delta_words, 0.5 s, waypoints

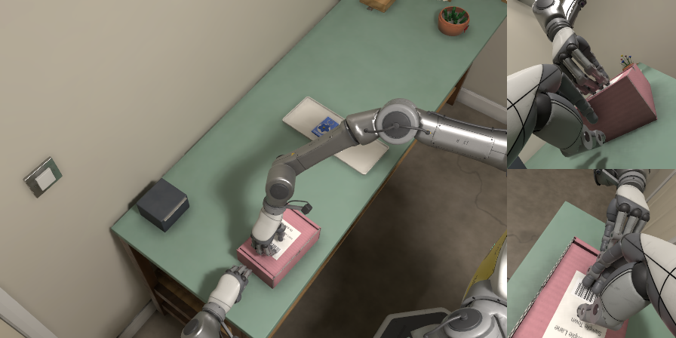R 29 1406 672, 23 97 11, -66 24 -72, 23, tips 15 30 134, 25 71 135, 7 69 135, -11 72 131. L -57 1453 589, 33 72 61, -34 70 -63, 4, tips 16 -36 135, 17 -65 136, 7 -47 80, -11 -43 71. Base. Camera 1500, -2 83 55, 100 3 0

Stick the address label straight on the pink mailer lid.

R right 17 up 47 away 21 tipaway 0 open 29t497486500i500515500m500520501r500515500 L right 5 down 1 away 7t500499499i500499500m500500500r500500500 B500500501
